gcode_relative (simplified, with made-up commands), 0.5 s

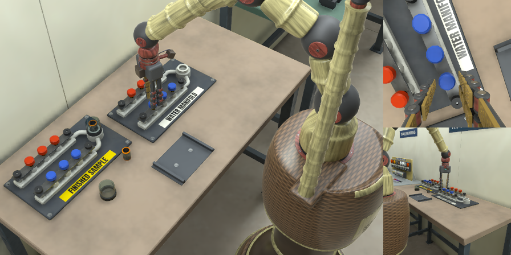R 603 199 991, 0 0 -100, -97 24 0, 40. Base. Camera -358 1042 2297, 44 -48 -76, -74 -67 0

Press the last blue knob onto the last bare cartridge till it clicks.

G91 G1 X0.7 Y0.5 Z-0.5 A0.3 B-0.4 C0.0 S12.2
